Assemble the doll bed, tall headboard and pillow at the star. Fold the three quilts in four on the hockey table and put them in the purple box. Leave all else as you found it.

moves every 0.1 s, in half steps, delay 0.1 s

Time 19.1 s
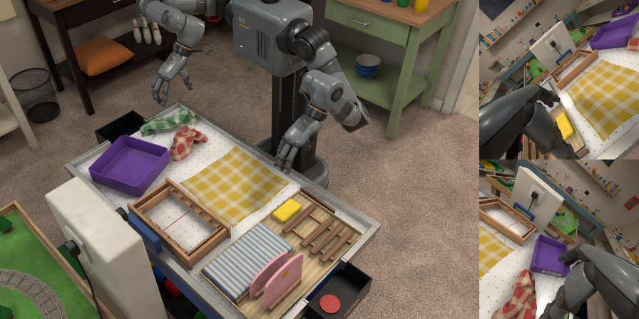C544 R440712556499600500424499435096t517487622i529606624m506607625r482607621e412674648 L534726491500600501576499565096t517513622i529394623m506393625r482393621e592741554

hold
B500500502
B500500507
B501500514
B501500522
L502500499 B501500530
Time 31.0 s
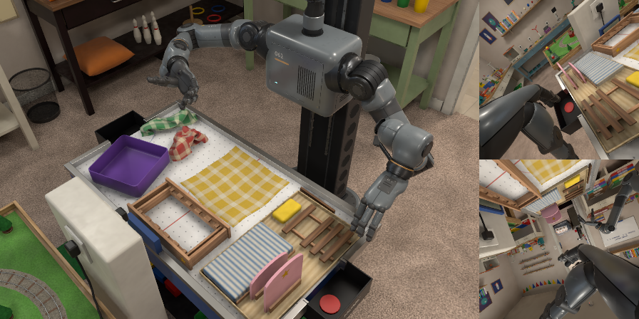C544 R443674505456468416580527447096t517487622i529606623m506607625r482607621e448705642 L578726431500600501570499572096t517513622i529394623m506393625r482393621e630741499

R435508540494526454500
R457496527495514487500e516514519
R472490519497506506500e514522509
R479494516498504514500e513526507
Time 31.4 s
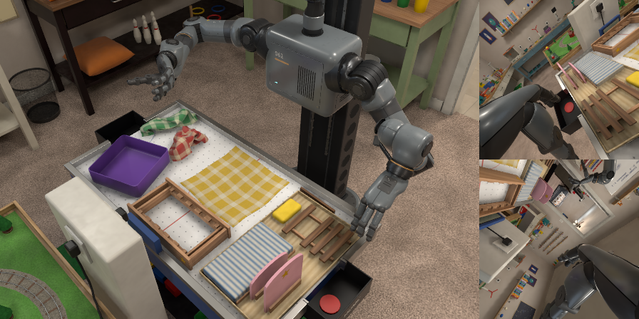C544 R426676515431489428573492432096t517487622i529606623m506607625r482607621e453704650 L578726431500600501569499572096t517513622i529394623m506393625r482393621e630741499

R482494514499502516500e511524503
R489498513499502516500e511522503
R492500511498500517500e512520505
R496500509498500517500e511522503
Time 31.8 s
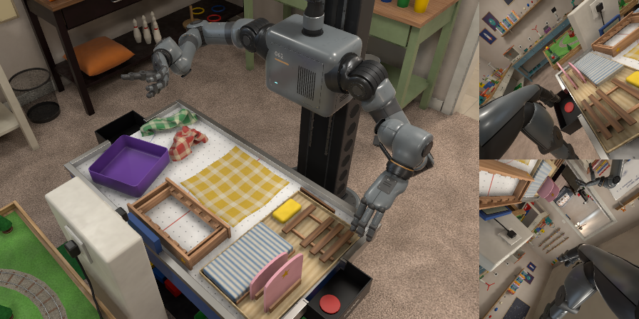C544 R422675518432482429572500431096t517487622i529606623m506607625r482607621e455708652 L578726431500600501569499572096t517513622i529394623m506393625r482393621e630741499

R498500510499500519500e513522502
R497508511e513524504
R489530513503500489500e517530502
R478572518514500450500e522536504
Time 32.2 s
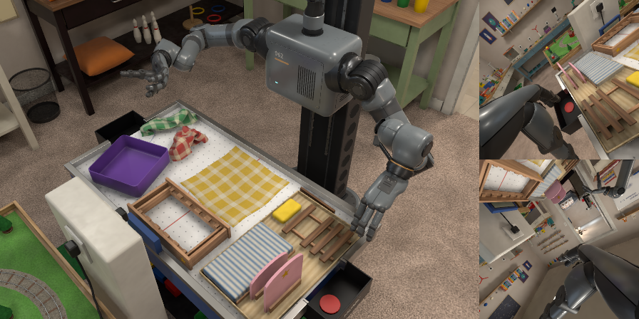C544 R422675520435473429572507431096t517487622i529606623m506607625r482607621e458713653 L578726431500600501569499572096t517513622i529394623m506393625r482393621e630741499

R477614525524502408500e528538506
R490630532529504386500e527538504
R506620537528504384500e526536502
R521604541527506391500e523530501
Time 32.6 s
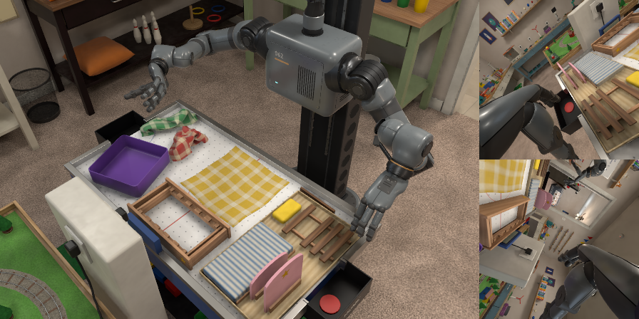C544 R418698525433524429567477429096t517487622i529606623m506607625r482607621e463721654 L578726431500600501569499572096t517513622i529394623m506393625r482393621e630741499

R533588542526508398500e521524501
R537572541527508409500e518520500
R536554542529508422500e511512499
R529538543532510436500e502504499
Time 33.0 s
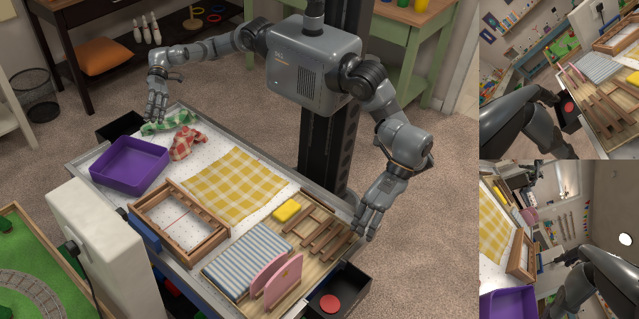C544 R425720534470576443534453419096t517487622i529606623m506607625r482607621e468727654 L578726431500600501569499572096t517513622i529394623m506393625r482393621e630741499

R519522544535512450500e492496497
R504506543535514464500e484488495
R494494541533516476500e479482495
R486486539532518488500e478478496
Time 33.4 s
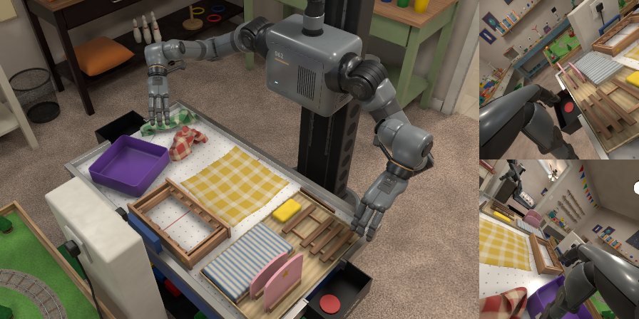C544 R430726545499594465510466407096t517487622i529606623m506607625r482607621e468727653 L578726431500600501569499572096t517513622i529394623m506393625r482393621e630741499

R483482536530518493500e475476495
R481478533526518498500e478474496
R482478530522516500500e480478497
R484478526519514501500e482480496
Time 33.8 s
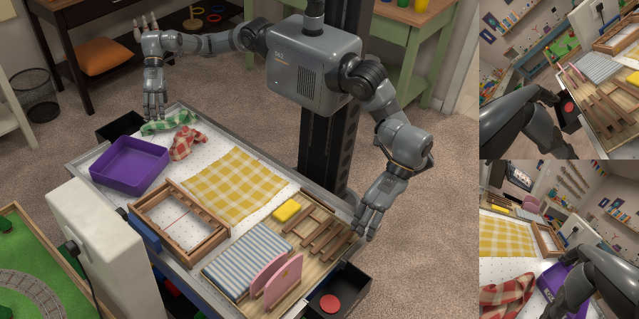C544 R427723554502599486495487401096t517487622i529606623m506607625r482607621e463722652 L578726431500600501569499572096t517513622i529394623m506393625r482393621e630741499

R487482523516514501500e487484498
R489484517512512501500e490486498
R493490513507508501500e493488499
R495494507504504500500e496494500
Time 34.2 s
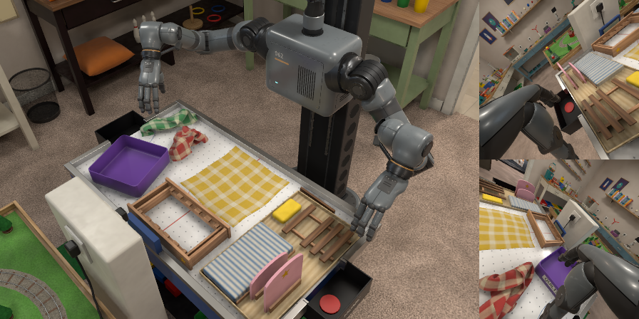C544 R423719559500600499484499401096t517487622i529606623m506607625r482607621e460718652 L578726431500600501569499572096t517513622i529394623m506393625r482393621e630741499

Re497498499
hold
hold
hold
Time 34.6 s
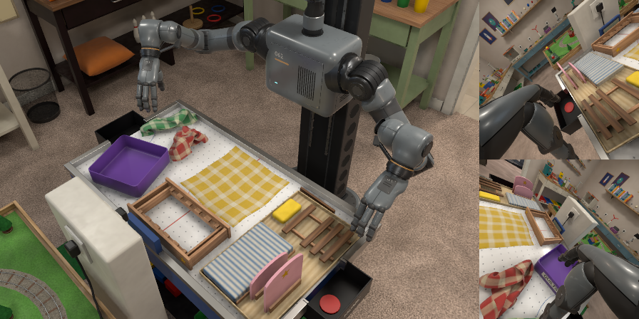C544 R423718560500600500482500402096t517487622i529606623m506607625r482607621e459717652 L578726431500600501569499572096t517513622i529394623m506393625r482393621e630741499

L496502502500506500500t500496501i500504501m500505500r500505500e508494503
L492504506500510500500t500490502i499510501m500511500r501511500e516490505
L488504511500516500500t500490501i499511501m500512500r501512500e523484506
L482506514500522500500t500488501i499512500m500512500r501512500e530478505
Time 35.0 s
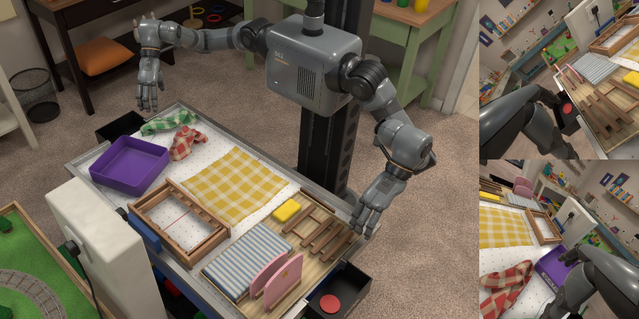C544 R423718560500600500482500402096t517487622i529606623m506607625r482607621e459717652 L577727432500600501573499568088t517506624i528402625m506401625r483401621e631740499

L477508516500528500500t500489500i499511500m500512500r501512500e529476503
L473512518500534500500t500489500i499512500m500512500r501512500e515486499
L473512521500536500500t500489500i499512500m500512500r501512500
L473512521500536500500t500489500i499512500m500512500r501512500
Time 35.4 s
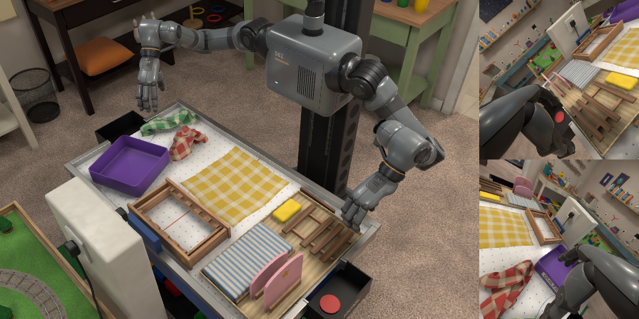C544 R423718560500600500483500402096t517487622i529606623m506607625r482607621e459717652 L572729436500600501586499550061t517493624i527416625m506415625r484416621e637736500

L473510521501536502500t500490500i499512500m500512500r501512500
L472510519501536502500t500491500i500505500m500505500r500505500
L470510520500534500500t500492500i500504500m500505500r500504500
L473512521500534500500t500495499i500505499m500503499r500502500
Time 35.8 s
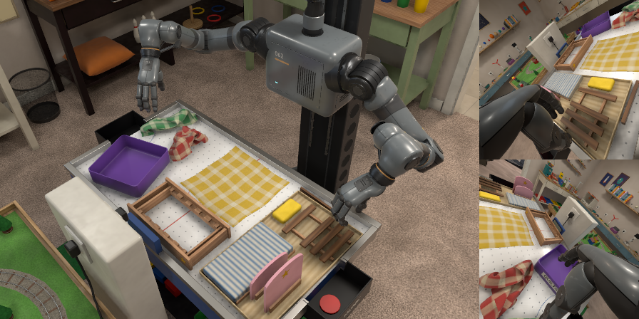C544 R423718560500600500482500402096t517487622i529606623m506607625r482607621e459717652 L566731440500600501597500525037t517481624i526428625m506427625r485427621e635736498

L473512521500536500500t500500499i500502500m500502500
L473510521500536500500t500498500i500502500m500501500
L473510521500536500500t501488498i500506499m500503500e502484483
L472510519500534500500t500499500i500499500m500501500e510474481
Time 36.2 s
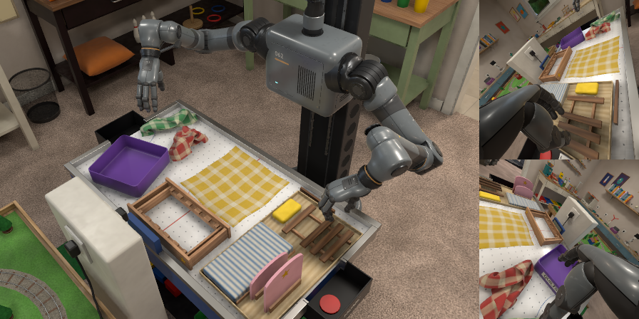C544 R423718560500600500482500402096t517487622i529606623m506607625r482607621e459717652 L560733445500600500600500499031t517478623i526431625m506429624r485429621e633735495

L473512521500534500500i500498500e503478480
L473512521501536502500t499505501m500498500
L473512521501536502500m500499500
L472510519500536500500
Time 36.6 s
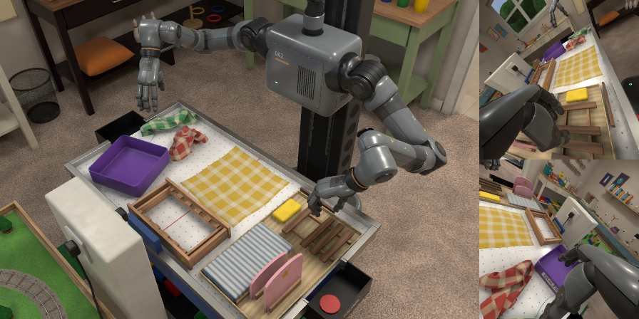C544 R423718560500600500483500402096t517487622i529606623m506607625r482607621e460717652 L554736449500600500596500472030t517477623i526430624m506430624r485429621e634731491

L472510519500534500500
L473510521500534500500e491482473
L473510521500536500500e498470470
L473512521500536500500e490476472
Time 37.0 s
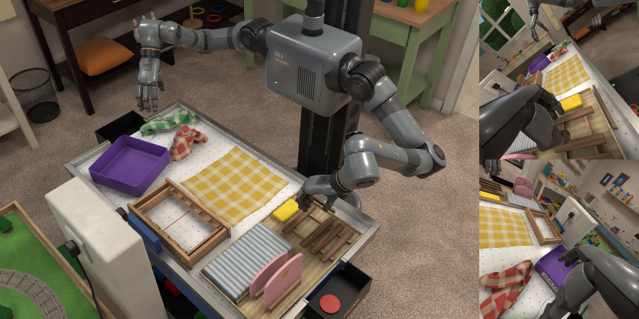C544 R423718560500600500482500402096t517487622i529606623m506607625r482607621e459717652 L547738454501600500584500445030t517477623i526430624m506430624r485429621e630727483

L473518521501534502500
L473526521501530502500
L476538519500518500500
L480548517
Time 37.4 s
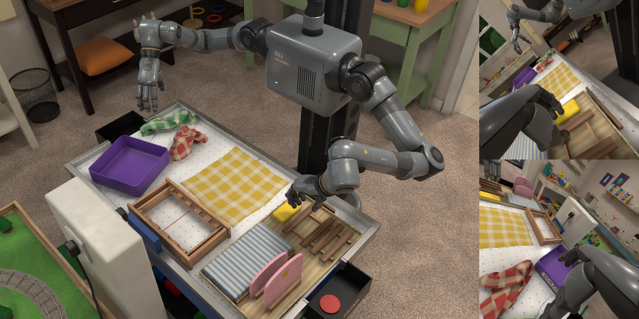C544 R423718560500600500482500402096t517487622i529606623m506607625r482607621e459717652 L541743458500600500571500429030t517477623i526430624m506430624r485429621e627726480

L486546516
L490534512
L496518505
hold
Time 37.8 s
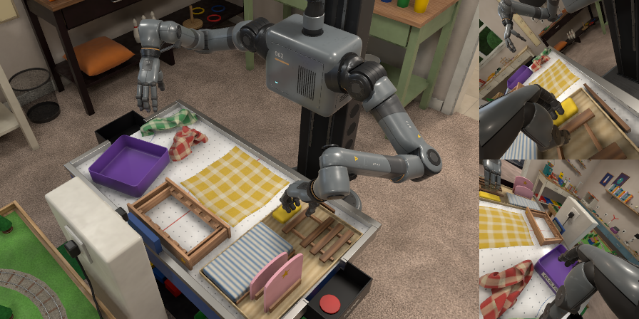C544 R423718560500600500482500402096t517487622i529606623m506607625r482607621e459717652 L538752461500600500570500429030t517477623i526430624m506430624r485429621e626729482

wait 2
L500500500t500499500r500503500
L500502500t501492499i500503500m500502500
L500506500t500498500i500502500
L500510500t500494499i500503500
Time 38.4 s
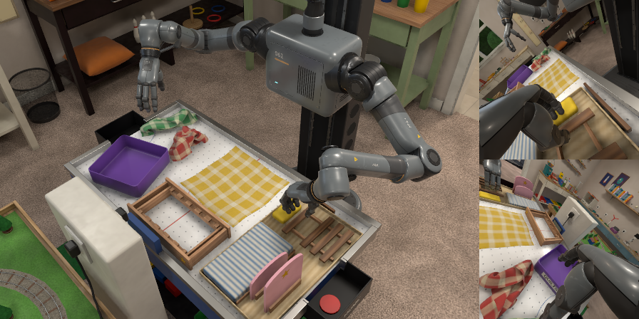C544 R423718560500600500482500402096t517487622i529606623m506607625r482607621e459717652 L538752460500600500570500429025t517473623i526431625m506431624r486432621e626729482

L500512500t501487497i499507498m500504499
L500512500500502500500t500499500i500501500m500501500
L500512500t500505501
L499510498t499509502
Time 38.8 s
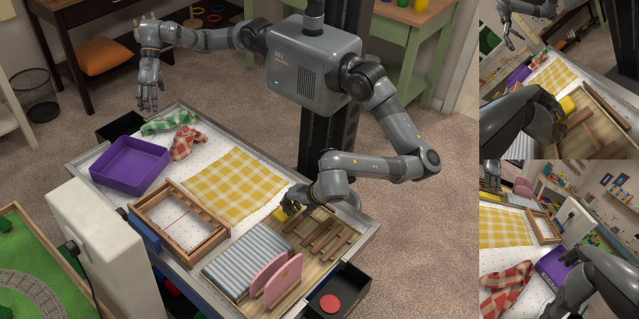C544 R423718560500600500482500402096t517487622i529606623m506607625r482607621e459717652 L538754460500600500570500428013t518465622i525436623m506434624r486432621e626730482

L499510498
L499510498i500499500
L500512500
L500512500
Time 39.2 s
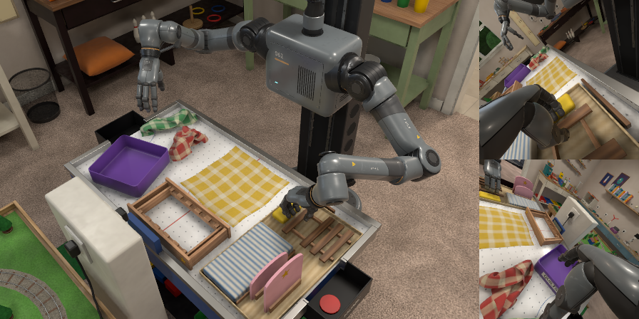C544 R423718560500600500482500402096t517487622i529606623m506607625r482607621e459717652 L538757460500600500570500428024t517474624i525433624m506433624r486432621e626730483

L500512500
L500512500
L500500500m500499501
Lm500497502
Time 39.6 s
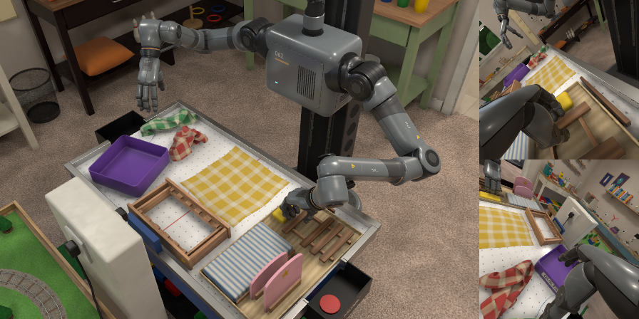C544 R423718560500600500483500402096t517487622i529606623m506607625r482607621e459717652 L538759460500600500570500428023t517474624i525433624m506435623r486432621e626731483

hold
Lm500499500
hold
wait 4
L503502496
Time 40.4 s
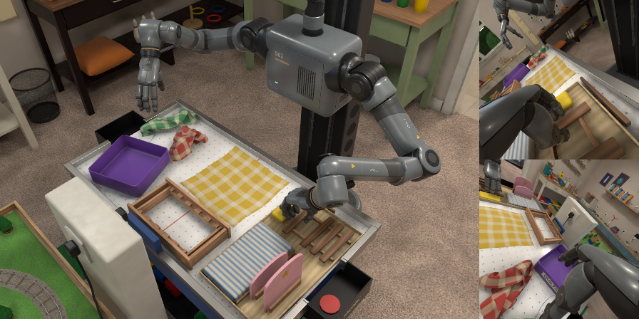C544 R423718560500600500482500402096t517487622i529606623m506607625r482607621e459717652 L538758460500600500570500428024t517474624i525433624m506433624r486432621e626731483

L504504495
L504504495
L503506496
L504506498
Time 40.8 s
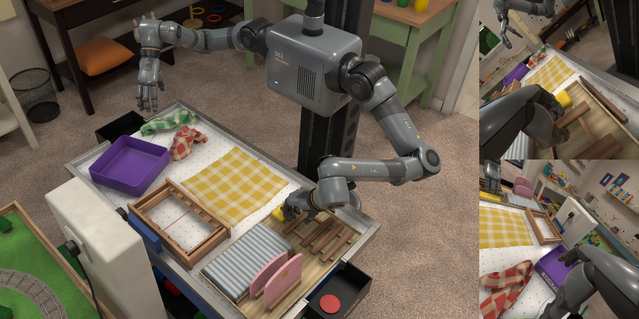C544 R423718560500600500482500402096t517487622i529606623m506607625r482607621e459717652 L539759459500600500570500428025t517474624i525433624m506432624r486432621e627731483

L502506499
hold
L500500500500500500500
Lm500500501
hold
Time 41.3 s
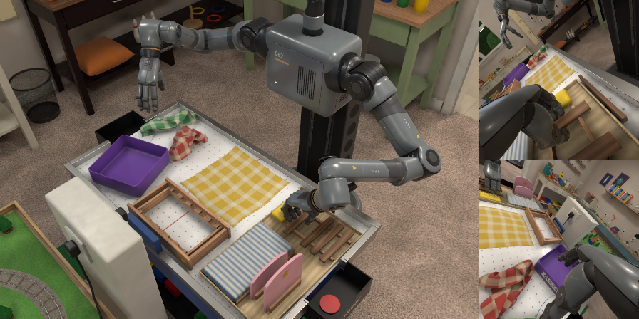C544 R423718560500600500482500402096t517487622i529606623m506607625r482607621e459717652 L539759459500600500570500428025t517474624i525433624m506432624r486432621e627731484

Lm500501500
hold
hold
hold
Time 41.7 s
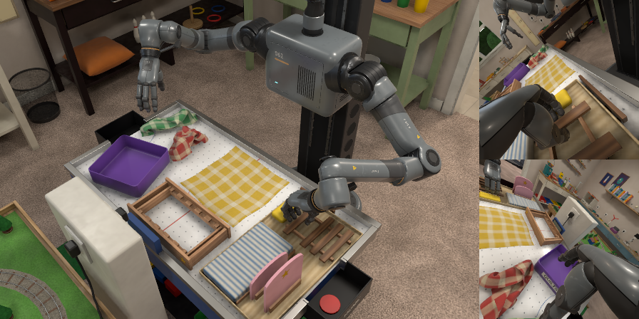C544 R423718560500600500482500402096t517487622i529606623m506607625r482607621e459717652 L539759459500600500570500428024t517474624i525433624m506433625r486432621e627731484

L502502499
L504502498
L506502495500498500500
L508504494
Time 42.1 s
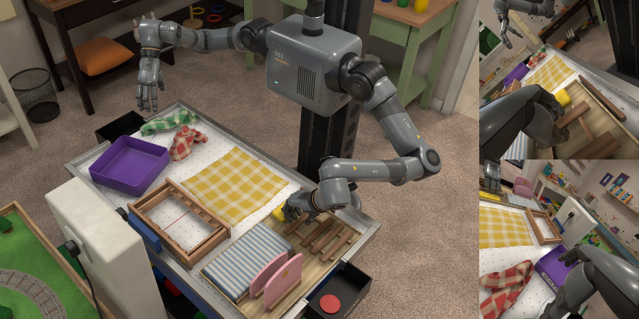C544 R423718560500600500482500402096t517487622i529606623m506607625r482607621e459717652 L540759458500600500570500429024t517474624i525433624m506433625r486432621e627731484

L506504495
L504506495499500498500
Lm500499500
hold
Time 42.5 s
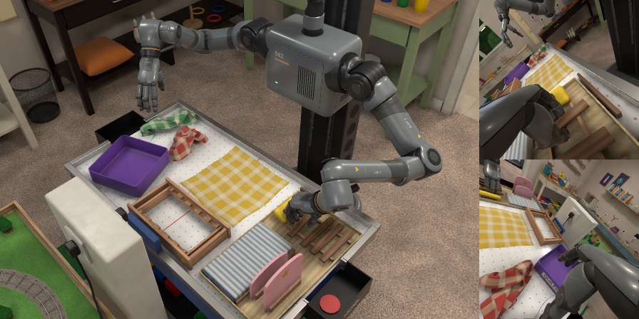C544 R423718560500600500483500402096t517487622i529606623m506607625r482607621e459717652 L541760457500600500570500429024t517474624i525433624m506435624r486432621e628731484

Lm500497501
hold
Lt500497500i500502500m500501501r500503500
Lt500495500i500504500m500504501r500505500
